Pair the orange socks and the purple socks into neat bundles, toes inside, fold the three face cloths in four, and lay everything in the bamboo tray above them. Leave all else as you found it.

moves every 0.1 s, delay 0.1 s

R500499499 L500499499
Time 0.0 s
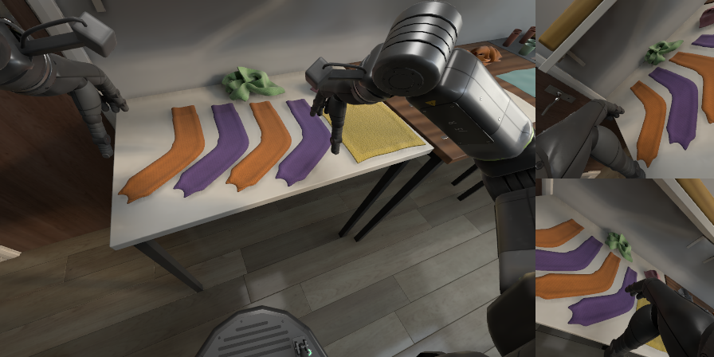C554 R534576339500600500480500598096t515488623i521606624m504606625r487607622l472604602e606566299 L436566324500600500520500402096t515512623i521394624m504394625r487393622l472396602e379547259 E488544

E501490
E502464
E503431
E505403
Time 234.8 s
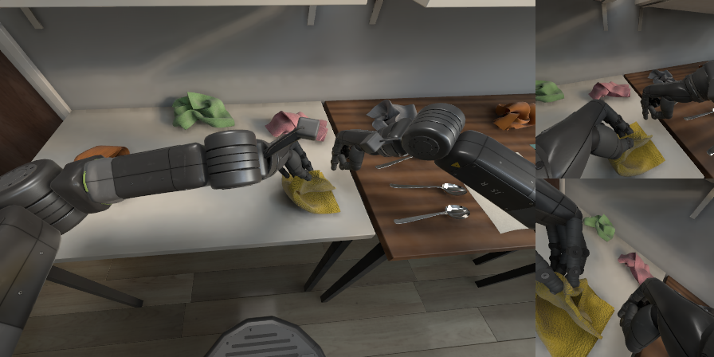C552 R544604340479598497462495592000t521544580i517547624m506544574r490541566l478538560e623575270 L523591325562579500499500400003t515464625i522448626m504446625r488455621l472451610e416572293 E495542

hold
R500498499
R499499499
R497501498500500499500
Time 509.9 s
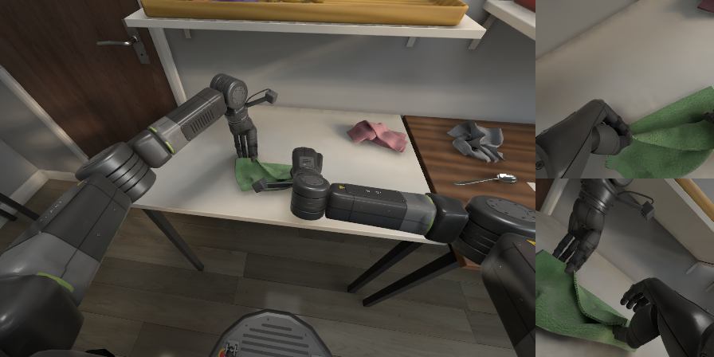C551 R521621353505590544510456589036t515521624i521572625m504572625r488573622l472574610e592585287 L488625370513584447493447415000t514459625i520450625m504449625r487453621l473451610e430578313 E508546

R500499499498500501500
R501499500496500501500
R501500501494500501500
R501500502493500501500
R500501502492500501500
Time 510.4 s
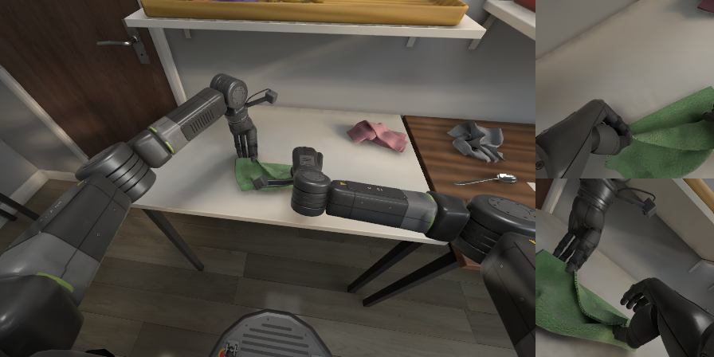C551 R521621353504592538510462592036t515521624i521572625m504572625r488573622l472574610e592584287 L488625370513584447493447415000t514459625i520450625m504449625r487453621l473451610e430578313 E508546

R500500503491501501500
R500501502490500501500
R500500502490500501500e497492505
R500501502490500501500
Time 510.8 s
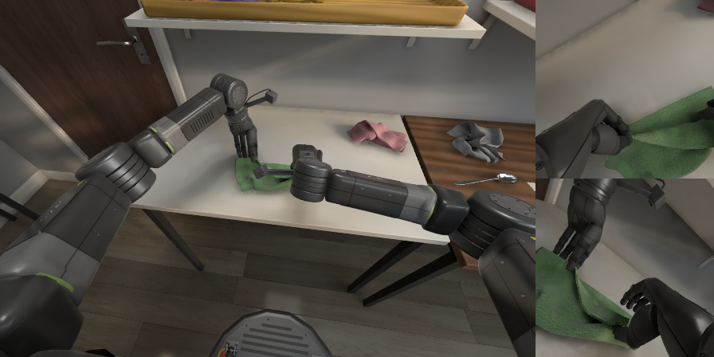C551 R521622354503596526511474596036t515521624i521572625m504572625r488573622l472574610e591582289 L488625370513584447493447415000t514459625i520450625m504449625r487453621l473451610e430578313 E508546

R500501502491500501500
R501501502492500501500
R501501502492500501500
R501500501493500501500
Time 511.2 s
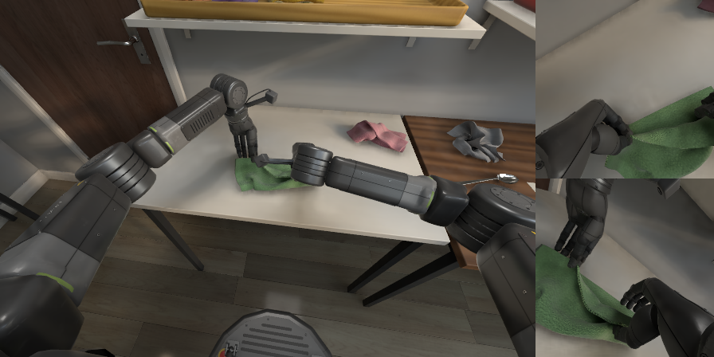C551 R521623355502599514511486598036t515521624i521572625m504572625r488573622l472574610e590580290 L488625370513584447493447415000t514459625i520450625m504449625r487453621l473451610e430578313 E508546

R500500501494500501500
hold
hold
hold
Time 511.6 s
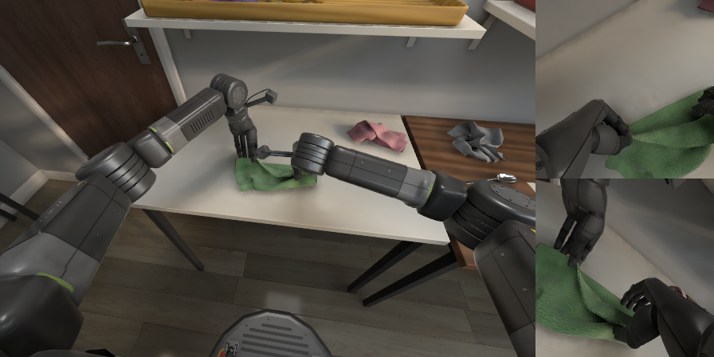C551 R521624355501600507511493599036t515521624i521572625m504572625r488573622l472574610e589580291 L488625370513584447493447415000t514459625i520450625m504449625r487453621l473451610e430578313 E508546

R500499498500500500500t500503500i500498500m500498500r500497500l500498500
R500499496t500505500i500495500m500496500r500495500l500496500
R500500496r500495500l500496500
R500500496t500504500i500495500m500496500r500495500l500495500
R500500496t500504500i500495500m500496500r500495500l500494500
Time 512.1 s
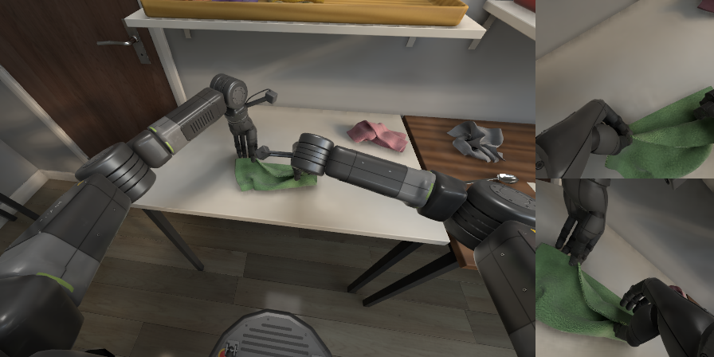C551 R521624354501600507511493599028t515526624i521568625m504569625r488568622l472570610e589580291 L488625370513584447493447415000t514459625i520450625m504449625r487453621l473451610e430578313 E508546

R500500496i500495500m500496500r500495500l500494500
R500500496t500503500i500495500m500496500r500495500l500494500
R500499496t500504500i500495500m500496500r500495500l501494500
R499499496i500495500m500496500r500495500l501494500
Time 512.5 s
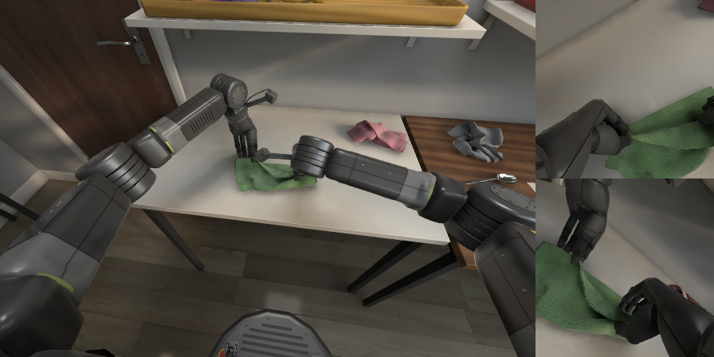C551 R521624353501600507511493599019t515529624i521562625m504564625r488562622l472563610e590580290 L488625370513584447493447415000t514459625i520450625m504449625r487453621l473451610e430578313 E508546

R499499496t500504500i500495500m500496500r500495500l500494500
R499500496t500504500i500495500m500496500r500494500l500494500
R500500496t500504500i500495500m500496500r500494500l500494500
Rt500504500i500494500m500496500r500494500l500494499
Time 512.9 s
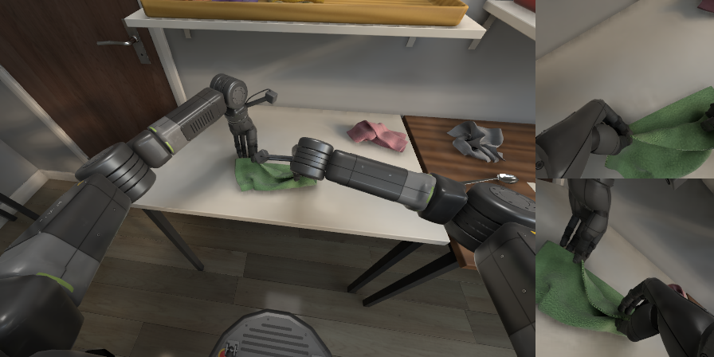C551 R521624352501600507511493599008t515534624i521556626m504559625r488555622l472555610e590581290 L488625370513584447493447415000t514459625i520450625m504449625r487453621l473451610e430578313 E508546

Rt500504500i500494499m500496500r500494500l500495499
Rt499505500i500494499m500496500r500495500
Rt499506499i500494498m500495500
Rt500507499m500495500
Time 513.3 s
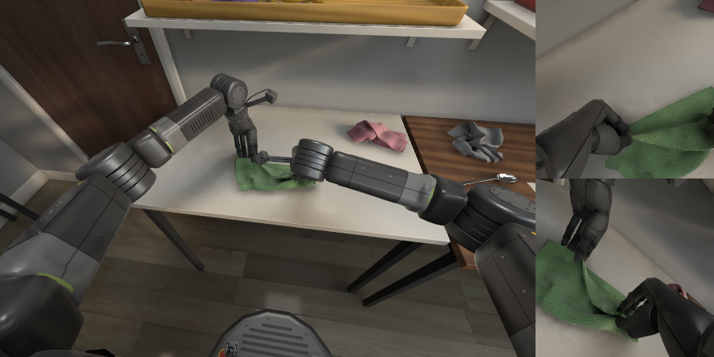C551 R521624352501600507511493599003t515536625i521552626m504555625r487548622l472549609e590581290 L488625370513584447493447415000t514459625i520450625m504449625r487453621l473451610e430578313 E508546

Rt500503499i500497499m500494500
Ri500498499m500494499
Rt500511497i499494498m500497498
Rt501523492i499488495m500496496
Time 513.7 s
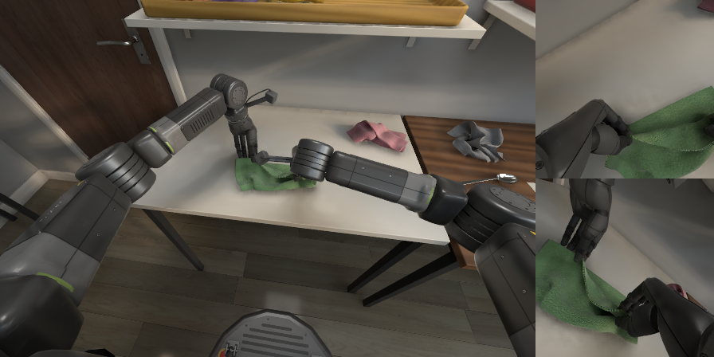C551 R521624352501600507511493599002t516535625i521552626m504550626r488547622l472549609e590581290 L488625370513584447493447415000t514459625i520450625m504449625r487453621l473451610e430578313 E508546

Rt503533486i498483493m501493495
Rt503534484i498482492m501491495
hold
hold
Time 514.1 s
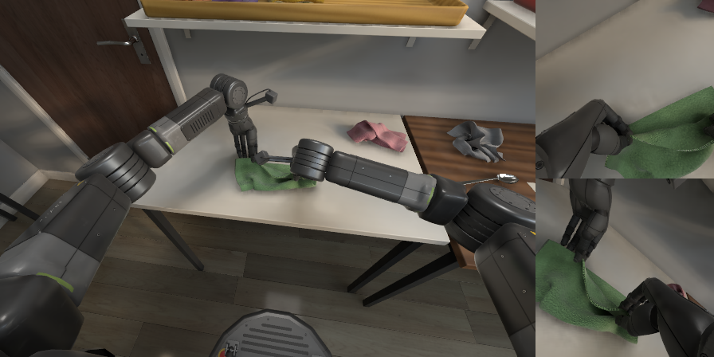C551 R521624352501600507511493599000t515537625i520552626m504552625r488547622l472549609e590581290 L488625370513584447493447415000t514459625i520450625m504449625r487453621l473451610e430578313 E508546

hold
hold
R501496498499498501500 L500495497502500500500
R503493498499496502500 L500492495504501499500
R504491499499495503500 L499489494506502499500
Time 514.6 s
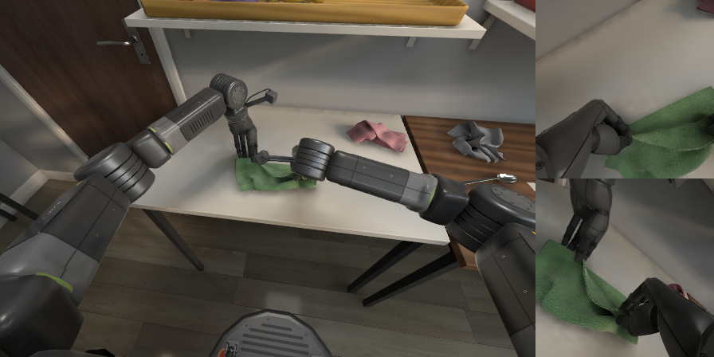C551 R521623351499600506509494599000t515537625i519552626m504552625r488547622l472549609e591580289 L488624369513585449493449414000t514459625i520451625m504449625r487453621l473451610e429578313 E508546

R504491499499495504500e512493496 L499489493506503499500
R505490499499494504500 L499487491507503498500
R506490498499494504500 L499487490507503498500
R505490498498494504500 L499487490508503498500
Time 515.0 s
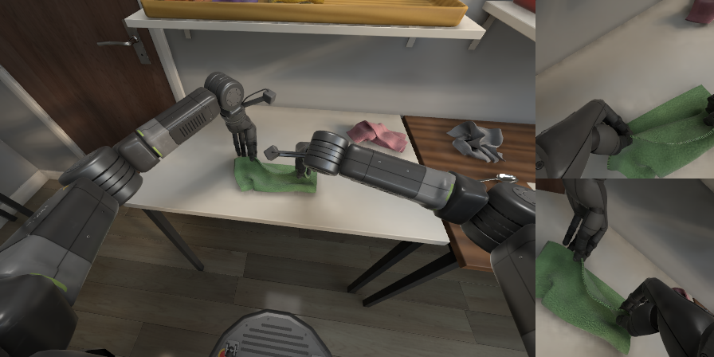C551 R523620351494600505502495600000t515537625i519552626m504552625r488547622l472549609e596578288 L488620367514589456488458410000t514459625i520451625m504449625r487453621l473451610e422579311 E508546

R505489498498494505500 L500486490508503498500
R506489499499494504500 L499487489508503498500
R506489498500494504500 L499487487508504498500
R505490498500495503500 L499488487508504498500
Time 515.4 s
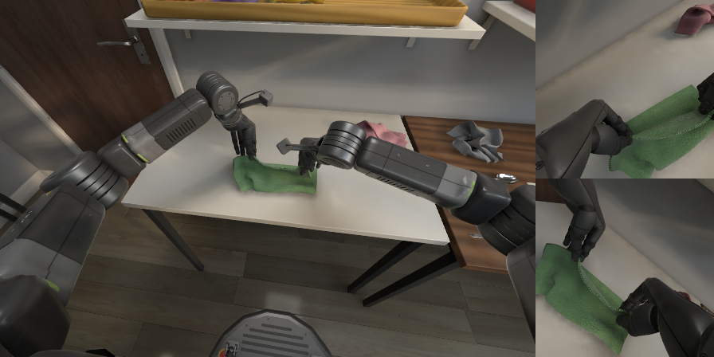C551 R524617351488599502494497600000t515537625i519552626m504552625r488547622l472549609e601577286 L487615363514593466483468407000t514459625i520451625m504450625r487453621l473451610e415579308 E508546

R505491497500495503500 L499488486508503498500e483498493
R505492497500495502500 L499489486508503498500
R505492496500495501500 L499489486508503498500
R504492495501496501500 L498490485508503498500
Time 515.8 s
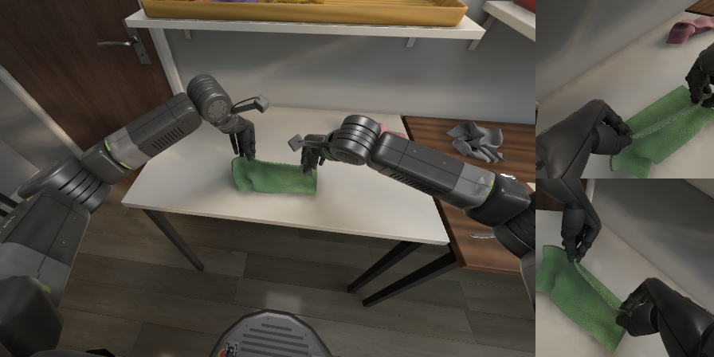C551 R526613350485599502487497599000t515538625i519552626m504551625r488547622l472549609e604575284 L487611359515596476478480405000t514459625i520451625m504450625r487453621l473451610e409579305 E508546

R504493493501496501500i500481492 L498490484508503499500
R503493492501496501500 L498491484508503499500
R503493491500496501500 L498491485508503499500
R503494491500497501500 L499493485507502499500
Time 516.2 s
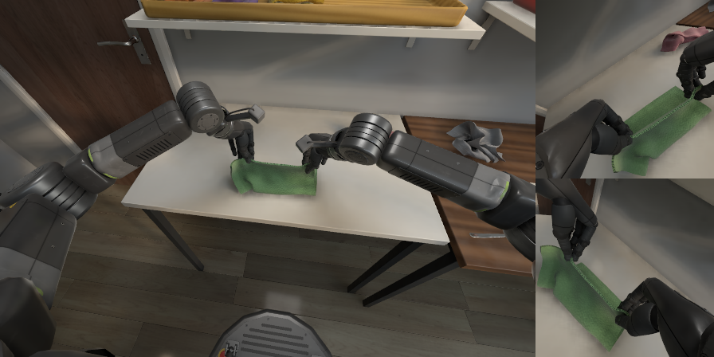C551 R527611348484599502482495598000t517537625i523552626m504551625r488547622l472549609e607575282 L487608353517598486474491404000t514459625i520451625m504450625r487453621l473451610e403580302 E508546

R502495490501497501500 L498493485507502499500
R502495490501497501500 L498493485506502499500
R502495489 L498494485506502499500
R502496490500498501500m501491496 L499495486506502500500
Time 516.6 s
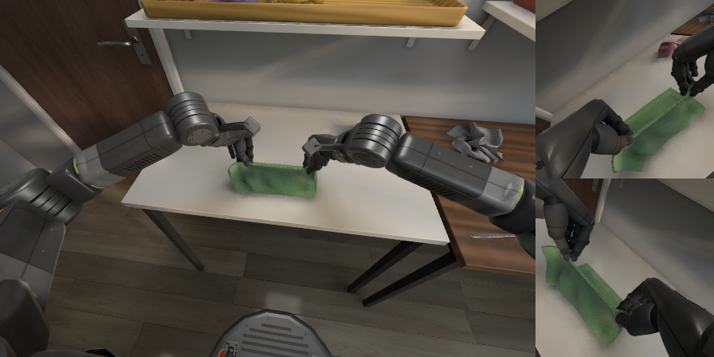C551 R527609344482598502478494597000t517539625i523552626m504550625r488547622l472549609e610574279 L486606348518598494471500404000t514459625i520451625m504450625r487453621l473451610e399580299 E508546

R502497490500498500500t502531485 L498495487505502500500
R502498491 L498496488504502500500
R501498492500499500500 L498497490504501500500
R501499495 L498498494
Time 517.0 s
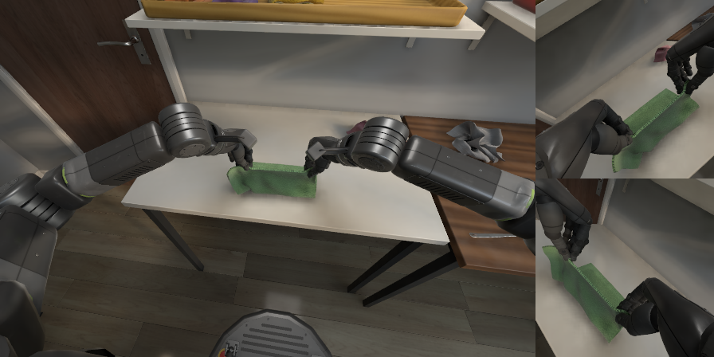C551 R527608341482598502476494597000t517539625i523552626m504550625r488547622l472549609e611574278 L486605343518598500469506405000t514459625i520451625m504450625r487453621l473451610e397580297 E508546

R501499497 L499499498501500500500
L499499499
hold
hold
hold
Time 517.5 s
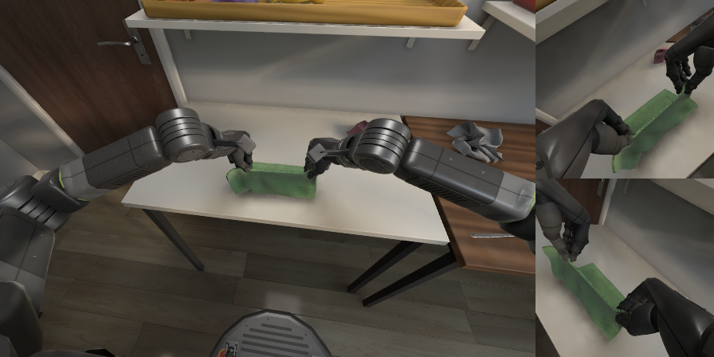C551 R527608340481598502476494597000t517539625i523552626m504550625r488547622l472549609e611574278 L486605343519598501469507405000t514459625i520451625m504450625r487453621l473451610e396581296 E508546

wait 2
R501499496502501500500 L498499497501500501500
R501499493504501500500 L498499494503500501500
R500500489505502499500 L498500490504501500500
R500500487505503499500 L498500489505501500500
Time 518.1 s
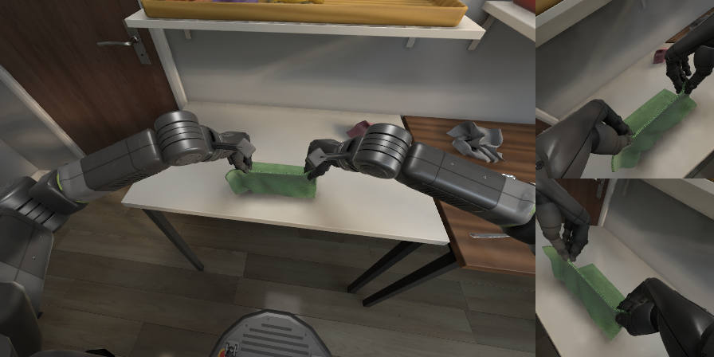C551 R527608338482598506477490597000t517539625i523552626m504550625r488547622l472549609e612575276 L486605341519598504468510406000t514459625i520451625m504450625r487453621l473451610e395581295 E508546

R499501486505503499500e504502496 L497501488505501501500
R499501486505502499500 L498501488505501501500
R500501486505501499500 L498502487505502501500
R500502485505501500500 L498502487505502500500e491499492
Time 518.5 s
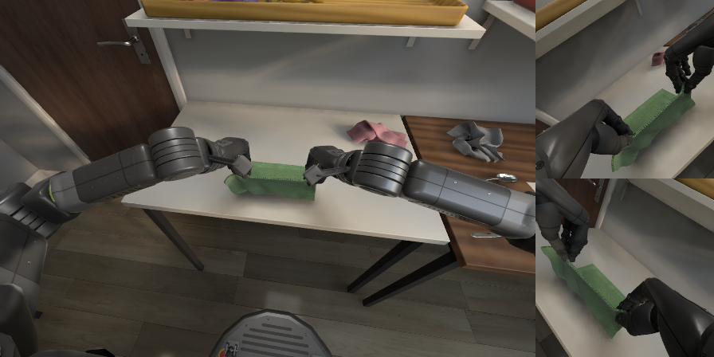C551 R526608333483598513479483596000t517539625i523552626m504550625r488547622l472549609e613576275 L485605336519598510466516407000t514459625i520451625m504449625r487453621l473451610e393582292 E508546

R500503485505501500500 L497502486505502500500
R499503485505501499500 L497503486505502500500
R499504485505501499500 L497504487505502500500
R499504486504501499500 L498504488504502500500
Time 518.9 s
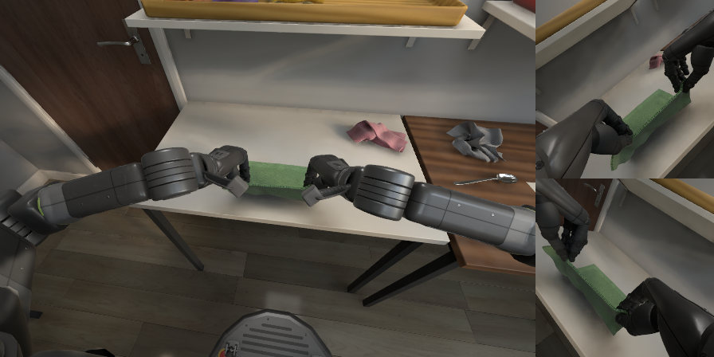C551 R526610328484597520480477595000t517540625i523552626m504550625r488547622l472549609e614579273 L485606331520597516464523410000t514458625i520451625m504449625r487453621l473451610e389582289 E508546

R500505487504501500500 L498504489503502500500
R500504488503500500500 L498504490503502500500
R500505489503500500500 L498504491503502500500
R500503491 L498504492
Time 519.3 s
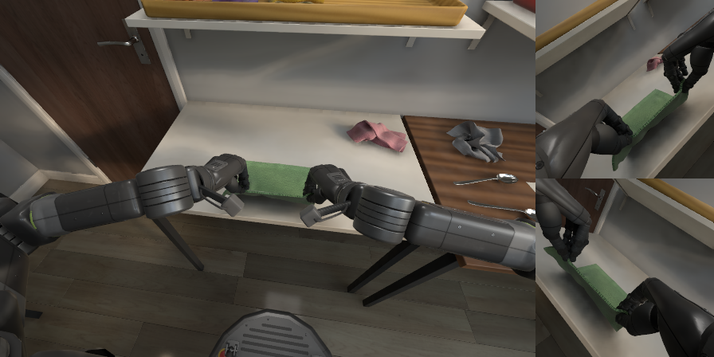C551 R525612324484596524480473594000t517540625i523552626m504550625r488547622l472549609e615582270 L484608327521596520461527412000t514458625i520451625m504449625r487453621l473451610e387583286 E508546

R500502494
L499501498501500501500
hold
hold
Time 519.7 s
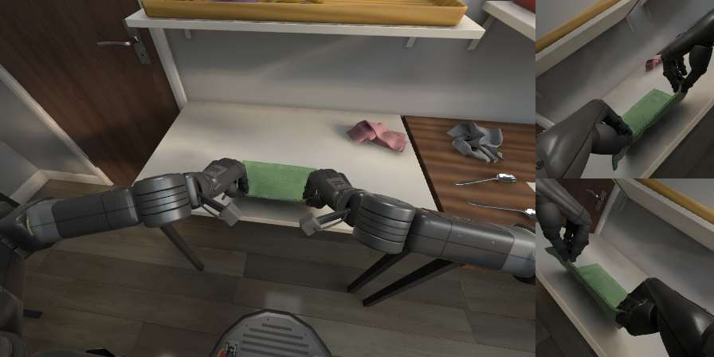C551 R525612323484596525481472594000t517540625i523552626m504550625r488547622l472549609e615583270 L484609326521596521461528412000t514458625i520451625m504449625r487453621l473451610e387584285 E508546

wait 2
R502497504499500500500 L500497506498500500500
R502495508497500500500 L501495511496500501500
R503493512495500500500 L502492515495500501500
R503492513494500500500 L502492516494501501500
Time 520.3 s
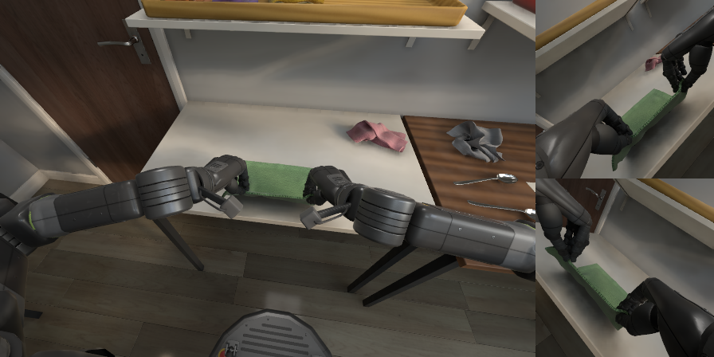C551 R525611325484596521480476595000t517540625i523552626m504550625r488547622l472549609e615581271 L485607329520597517460524411000t514458625i520451625m504449625r487453621l473451610e388583287 E508546

R503491514493500500500e499485509 L502492518493501501500
R503492515493500500500 L502492519493500501500
R503493516492500500500 L503493521493500502500
R503495517491500501500 L503496521492500502500
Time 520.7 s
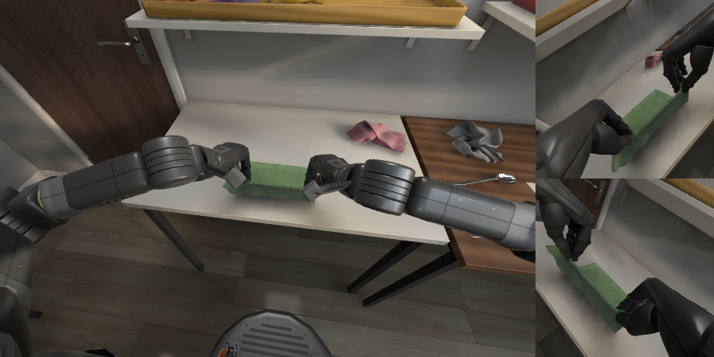C551 R526609331483598512480485597000t517540625i523552626m504550625r488547622l472549609e614576275 L486605336519598507459515410000t514458625i520451625m504449625r487453621l473451610e391580292 E508546

R504497519491500501500 L503497523491500502500
R504499521491501500500 L503499524490500502500
R504500522490501500500 L504500525490500502500
R503500522489502500500 L504500526489500502500
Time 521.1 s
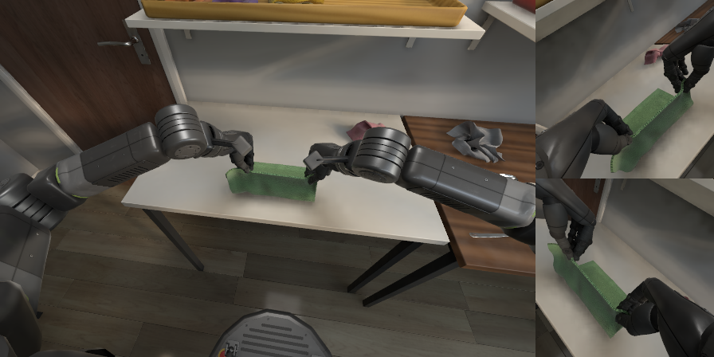C551 R527608338483599499481497598000t517540625i523552626m504550625r488547622l472549609e611574279 L487605344517598495459502409000t514458625i520450625m504449625r487453621l473451610e397579298 E508546

R504501522489502501500 L504500526489500502500e519491518
R504501522489503501500 L504501525489500502500e519492517
R504503521489503501500 L504504524490499503500
R503505521489503500500 L503507524489499503500
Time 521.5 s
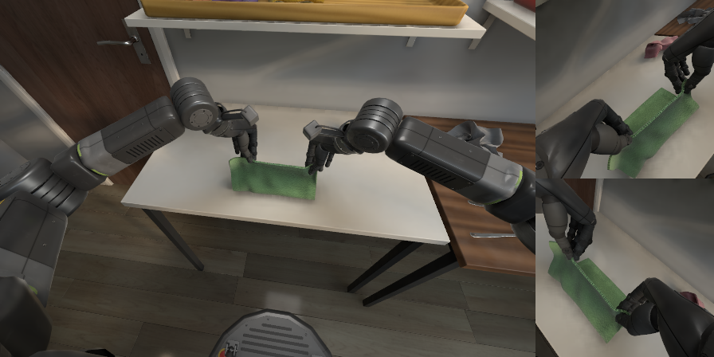C551 R529609346481597485484512598000t517540624i523552626m504550625r488547622l472549609e606572283 L489606353514597480459487410000t514458625i520450625m504449625r487453621l473451610e404576304 E508546

R503508520489502500500 L503510523489499503500
R503511519489503500500 L503512522490499502500
R503513517490503500500e483498512 L503513519491498502500
R503513515491503500500 L502514517491498502500
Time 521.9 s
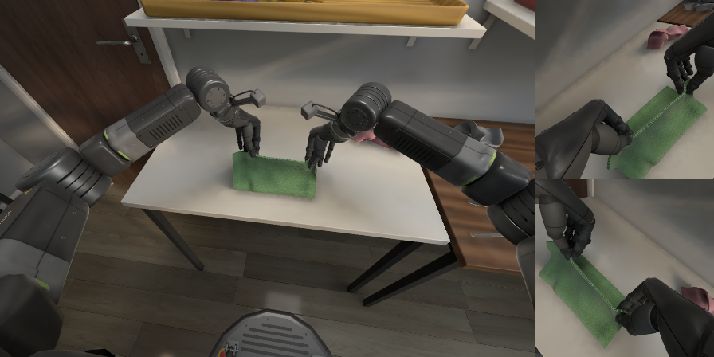C551 R530613353480594471487527595000t517540624i523552626m504550625r488547622l472549609e599571288 L490611361512593466461473412000t514458625i520450625m504449625r487453621l473451610e413576308 E508546

R503512513492502501500 L502515515492498502500
R503513512493502501500 L502515513493499502500
R502513510494502501500 L502515512494499501500
R502513509495502501500 L501515510495499501500
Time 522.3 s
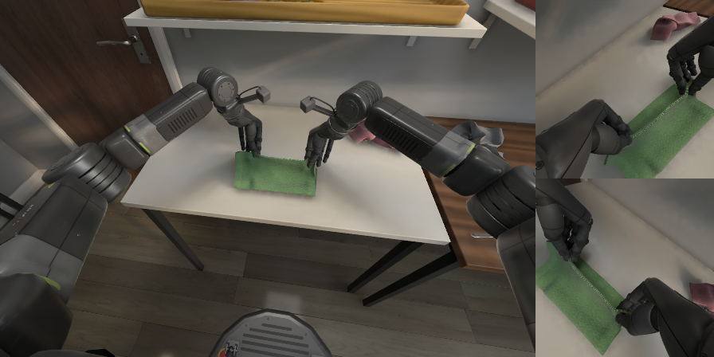C551 R530619358478590462489536592000t517540624i523552626m504549625r488547622l472549609e593572291 L491617367511590457463463415000t514458625i520450625m504449625r487453621l473451610e421576311 E508546

R502513507495502501500 L501515509495498501500
R502513506496502501500 L501514507496499501500
R502512505496501500500 L500513506496499501500
R501510504497501500500 L500512504497499501500
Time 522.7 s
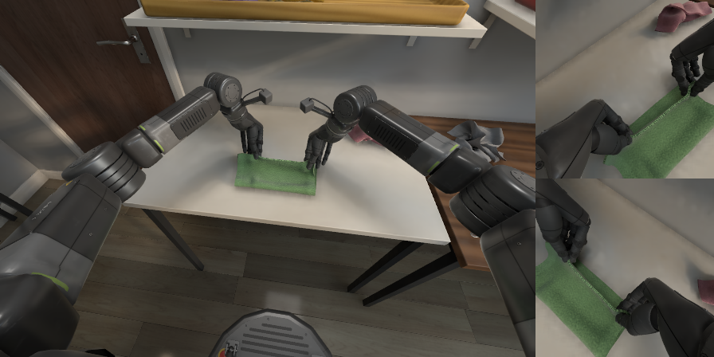C551 R531624361476587457491542590000t517540624i523552626m504549625r488547622l472549609e588574293 L491623370511587451465457417000t514458625i520450625m504449625r487453621l473451610e427577312 E508546

R500506501 L500507502
L500502500
hold
R501498499
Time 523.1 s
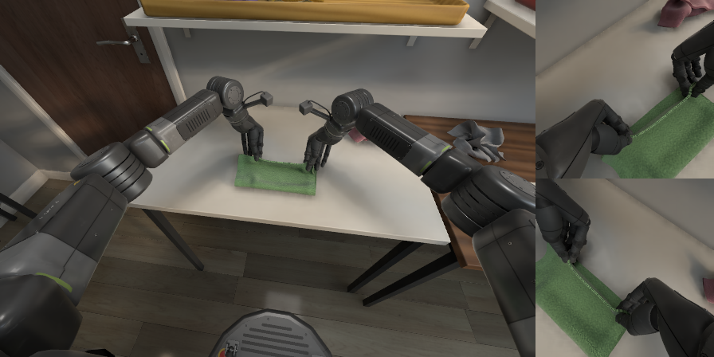C551 R531626361476586456491544590000t517540624i523552626m504549625r488547622l472549609e587574293 L491625371511586450466456417000t514458625i520450625m504449625r487453621l473451610e429578313 E508546

hold
R502499500 L501499499
R504499500 L503499500
R505498500 L504499500
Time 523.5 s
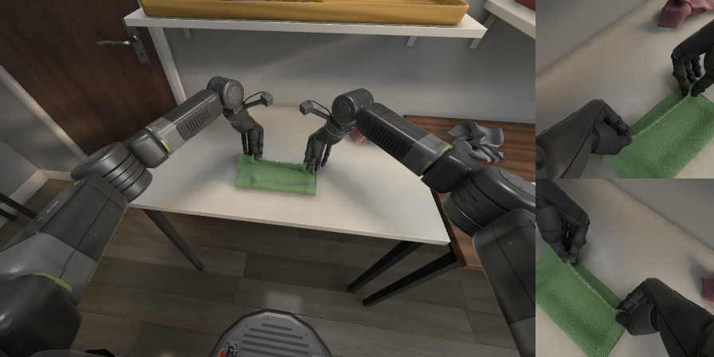C551 R531626361476586456491544590000t517540624i523552626m504549625r488547622l472549609e587574293 L492625371511586450466456417000t514458625i520450625m504449625r487453621l473451610e429578313 E508546

R505498500 L504498501
R504498500 L503498500
hold
L500499499
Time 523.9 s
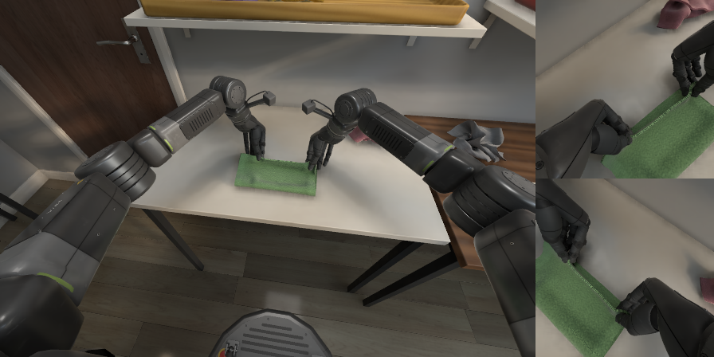C551 R533626362476586456491544590000t517540624i523552626m504549625r488547622l472549609e588574293 L493625371511586450466456417000t514458625i520450625m504449625r487453621l473451610e430577313 E508546

L500499499
hold
Rm500493496 Lt505470485i499518492m501509496
Rt500520491i497489495m500499498r499505500l499505501 Lt503480491i500510496m500502498r500495501l499496500
Rt498500498i498504499m500510500r500512500l499512501 Lt501502499i501493500m500491500r499487501l498486501
Rt498485500i499514500m500519501r499520500l500519501 Lt501513499i501482500m499484500r500483501l499480500
Rt498482501i499515499m500516501r500517501l500514500 Lt501519500i499481501m500487500r500483500l500482500
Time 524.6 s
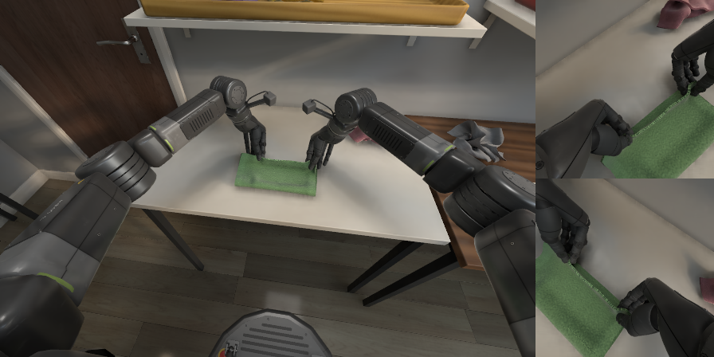C551 R533626362476586456491544590005t516538623i522558626m504559625r487559622l471561610e588574293 L493625371510586450466456417004t514461624i522444626m504441625r487441622l471439610e431577313 E508546

R500499499t499483501i499514499m500512500r501510500 Lt501518500i499483499m500488500r501490499l501490499
Rt500494500i499506499m500504500r501504499l501506499 Lt500508500i499494499m500494500r501494499l501496499
Rt500499500i499501500 Li500499499m500497500
Ri500499500l501503500
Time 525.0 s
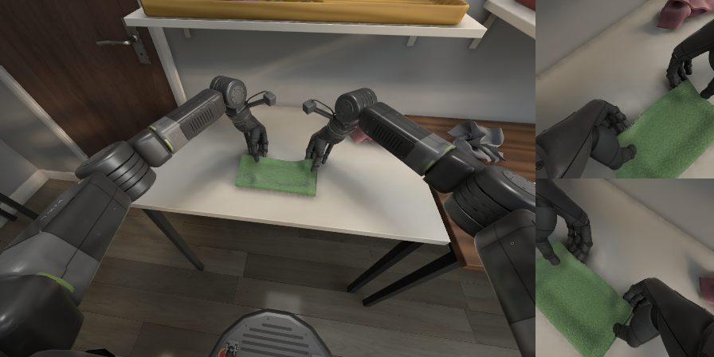C551 R533626362476586456491544590032t515523624i521570625m504570625r488569621l472571609e588574293 L493625371510586450466456417032t515477624i521430625m504430625r488431621l472429609e430577313 E508546

Rr500501500
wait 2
R500499500 L500499500
R500498501 L500498501
R501497503 L501497503
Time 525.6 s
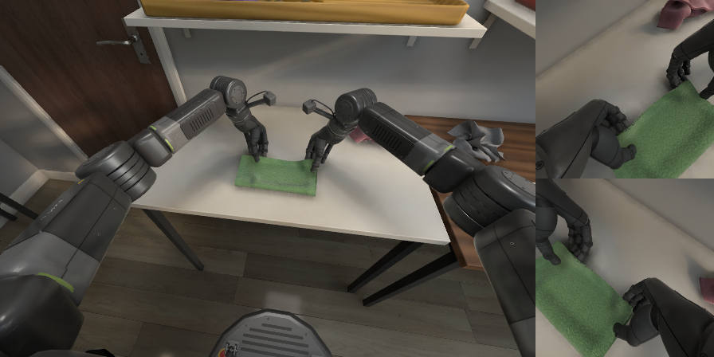C551 R533626362476586456491544590031t515524624i521569625m504569625r488570621l472572609e587574293 L493625372510586450466456417031t515477624i521430625m504430625r488430621l472429609e431577313 E508546

R501496505 L501496505
R501494507 L501495507
R501491510 L502492509
R502488511 L502488510
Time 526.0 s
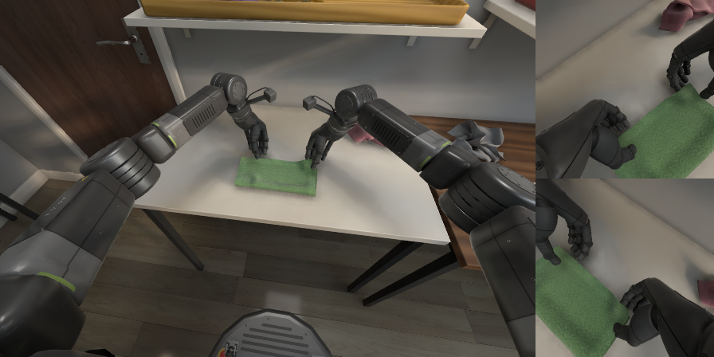C551 R533624365476586456491544590031t515524624i521569625m504569625r488570621l472572610e585573295 L493623374510586450466456417031t515477624i521430625m504430625r488430621l472429609e434575314 E508546

R502485510 L502483511
R501481509 L502480509
R501477506 L501476506
R500475503 L500476503
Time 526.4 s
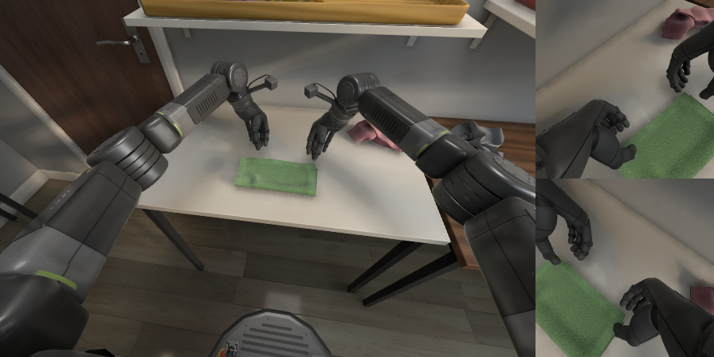C551 R534617369476586456491544590031t515524624i521569625m504569625r488570621l472572610e581569297 L494616378510586450466456417031t515477624i521430625m504430625r488430621l472429609e438570316 E508546

R501483500 L500483501
R500492499
hold
hold
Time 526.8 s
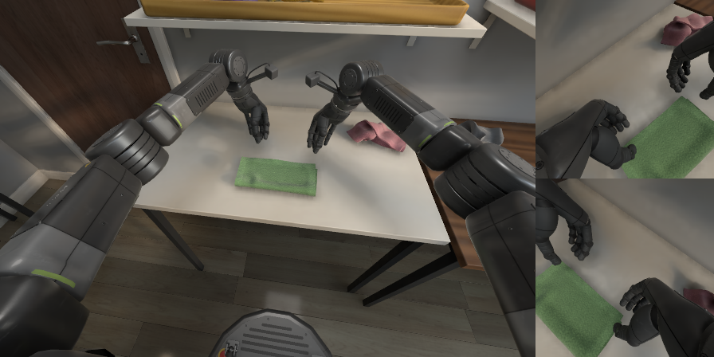C551 R534613370476586456491544590031t515524624i521569625m504569625r488570621l472572610e581567297 L494612379510586450466456417031t515477624i521430625m504430625r488430621l472429609e439568317 E508546

hold
R504498494502500500500 L500498495502502499500t500506500i500493500m500494500r500493500l500493500
R509497489505500499500e523501491 L501499491504505499500
R512497484507500499500 L501499488506507499500l500494500
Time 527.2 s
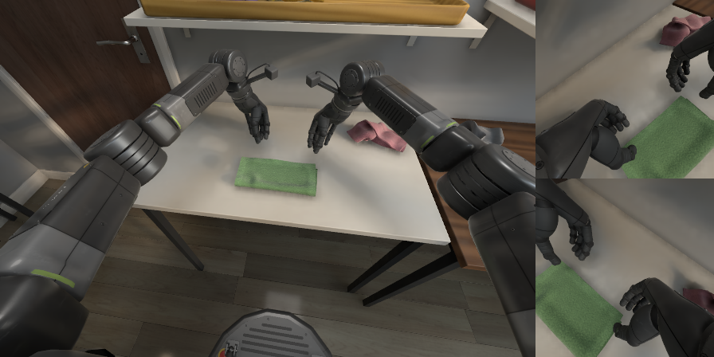C552 R535613368476588458492541591031t515524624i521569625m504569625r488570621l472572610e585567296 L494612378510587452463458417040t515480624i521425625m504426625r488425622l472423609e437569316 E508546

R512496482508499499500 L502499487507508499500m500498500e482506496
R513496482508499499500 L501500487507508498500e482505495
R514496481508500499500 L501500487507509498500e484506495
R514496481508500498500 L502500486507510498500
